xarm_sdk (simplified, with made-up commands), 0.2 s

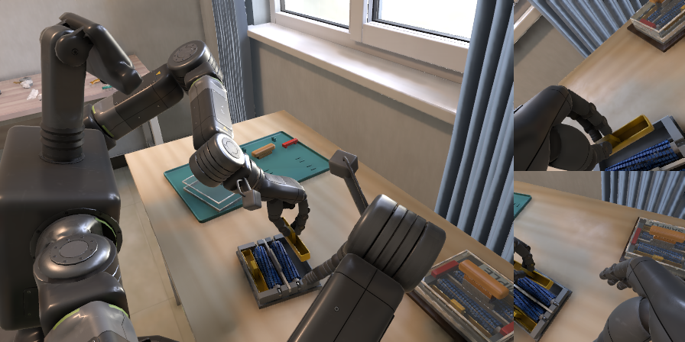R 445 -331 164, -32 54 -78, 95 15 -29, 96, tips 15 -12 123, 21 106 124, 4 106 125, -13 107 122, -28 104 102. L 462 -139 90, 8 0 -100, -100 4 -8, 3, tips 15 -38 124, 24 -56 125, 7 -56 125, -10 -43 56, -22 -42 51. Base. Camera 199 -673 600, 30 79 -53, 91 -41 -9
right.set_servo_cartesian([444.9, -330.9, 163.6, -159.9, -33.7, 87.3])
right.set_gripper_position(850)
right.move_thumb(15.0, -12.0, 123.1)
right.move_index(21.1, 105.7, 124.2)
right.move_middle(4.0, 106.3, 125.3)
right.move_ring(-12.5, 106.7, 121.6)
right.move_little(-28.1, 104.4, 102.2)
left.set_servo_cartesian([462.1, -138.7, 90.3, -175.3, 0.4, -92.5])
left.set_gripper_position(28)
left.move_thumb(14.7, -38.0, 124.4)
left.move_index(23.5, -55.9, 125.5)
left.move_middle(6.5, -56.3, 125.2)
left.move_ring(-10.1, -42.7, 55.9)
left.move_little(-21.8, -41.7, 50.8)
base.move(0.0, 0.0, 0.0)

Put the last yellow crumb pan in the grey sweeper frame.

right.set_servo_cartesian([444.8, -330.6, 164.4, -160.0, -33.7, 87.3])
left.set_servo_cartesian([464.2, -150.0, 72.0, -175.1, 0.0, -95.0])
left.set_gripper_position(0)
left.move_thumb(16.7, -52.5, 119.5)
left.move_index(21.9, -47.9, 122.6)
left.move_middle(6.2, -49.5, 122.1)
left.move_ring(-10.6, -42.2, 56.5)
left.move_little(-21.4, -41.7, 50.8)
base.move(0.0, -0.1, 0.0)
